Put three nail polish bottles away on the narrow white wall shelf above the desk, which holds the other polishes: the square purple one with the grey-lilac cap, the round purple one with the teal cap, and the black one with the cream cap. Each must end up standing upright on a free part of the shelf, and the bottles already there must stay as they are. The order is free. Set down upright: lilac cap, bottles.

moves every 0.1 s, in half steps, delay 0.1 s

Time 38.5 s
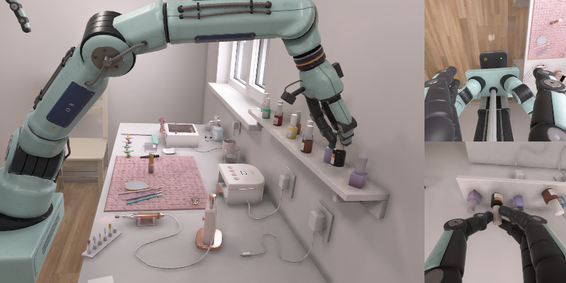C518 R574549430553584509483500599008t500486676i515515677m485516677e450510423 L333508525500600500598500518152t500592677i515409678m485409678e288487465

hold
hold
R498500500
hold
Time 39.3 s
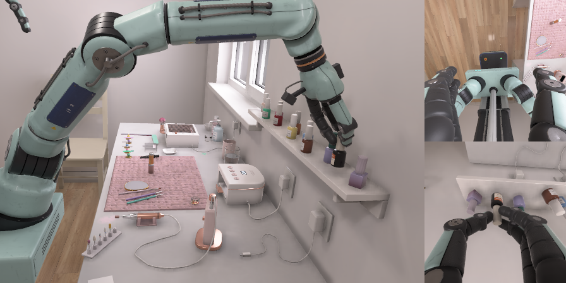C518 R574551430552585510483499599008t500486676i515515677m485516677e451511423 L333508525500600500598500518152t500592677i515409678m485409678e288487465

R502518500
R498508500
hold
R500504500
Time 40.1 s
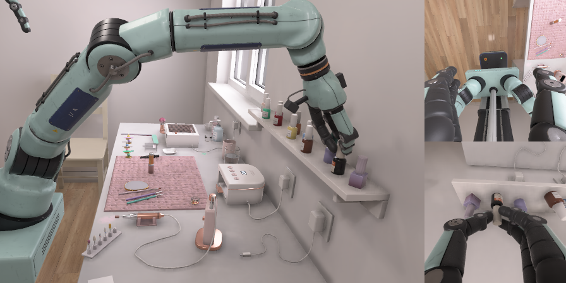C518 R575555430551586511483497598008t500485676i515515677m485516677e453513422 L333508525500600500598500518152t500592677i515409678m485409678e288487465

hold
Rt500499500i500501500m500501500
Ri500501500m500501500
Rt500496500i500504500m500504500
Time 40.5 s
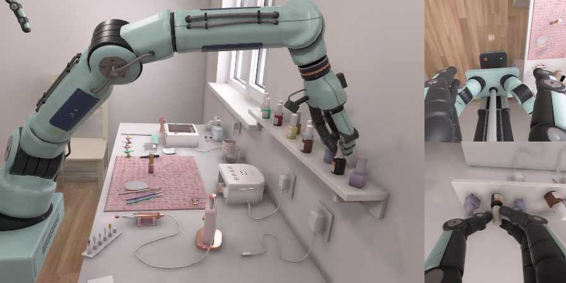C518 R575555430550586511483497598011t500484676i515517677m485517678e453514422 L333508525500600500598500518152t500592677i515409678m485409678e288487465

Ri500505500
Ri500503500
Rt500497500
hold
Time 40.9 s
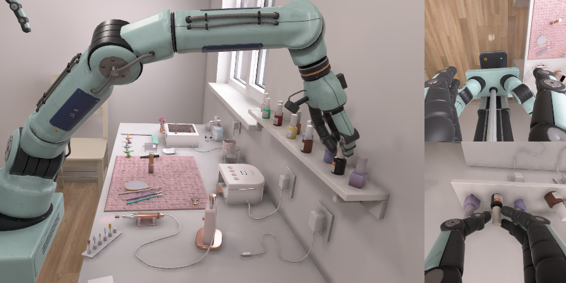C518 R575555430550586511483497598018t500480676i515520677m485521678e453514422 L333508525500600500598500518152t500592677i515409678m485409678e288487465

Rt500498500
hold
Ri500501500
Ri500501501
R496494499t500496501i500504501m500504501
R489478498t500495500
R477460496t500496500i500503500m500504500
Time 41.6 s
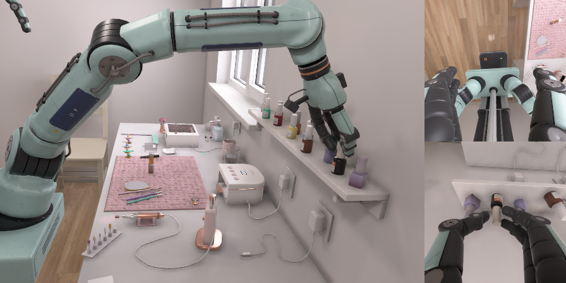C518 R575555430550586511483497598023t500477676i515522678m485522678e453513422 L333508525500600500598500518152t500592677i515409678m485409678e288487465

R463444494i500502500
R450444492
R444458491e447456512
R444472489e443458511
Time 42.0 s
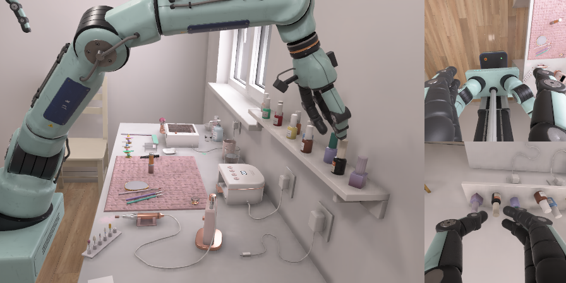C518 R566543428550586511483497599030t500473676i515525678m485526678e447508423 L333508525500600500598500518152t500592677i515409678m485409678e288487465

R446480490e444468495
R444484491e446478476
R442484489e444486466
R442484489e446490466
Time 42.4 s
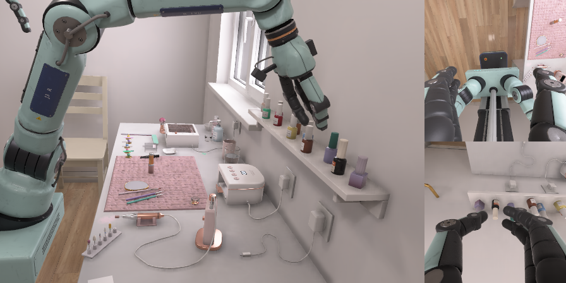C518 R555539426551586511483498599030t500473676i515525678m485526678e434500422 L333508525500600500598500518152t500592677i515409678m485409678e288487465

R448484492e452490477
R459488494
R477496498
R494500499
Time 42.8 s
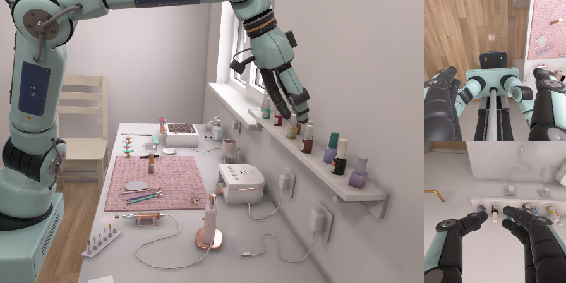C518 R545536425551586511483498599030t500473676i515525678m485526678e424497417 L333508525500600500598500518152t500592677i515409678m485409678e288487465

hold
hold
hold
hold
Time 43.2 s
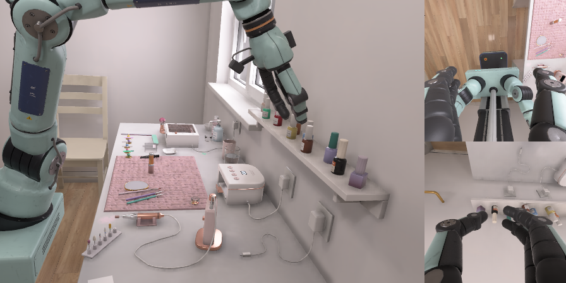C518 R544536425550586511483497598030t500473676i515525678m485526678e423497417 L333508525500600500598500518152t500592677i515409678m485409678e288487465

hold
hold
hold
hold
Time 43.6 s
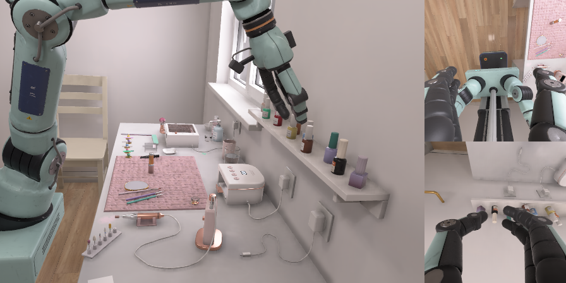C518 R544536424550586511483497598030t500473676i515525678m485526678e423497417 L333508525500600500598500518152t500592677i515409678m485409678e288487465

hold
hold
hold
hold
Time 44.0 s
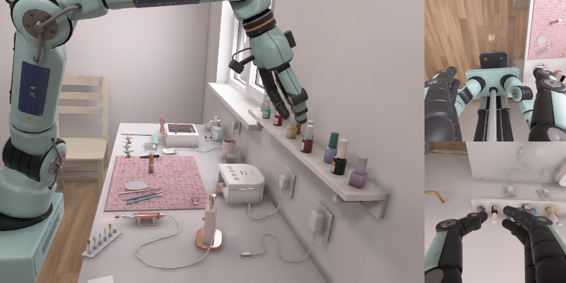C518 R544536424550586511483497598030t500473676i515525678m485526678e423497417 L333508525500600500598500518152t500592677i515409678m485409678e288487465

done
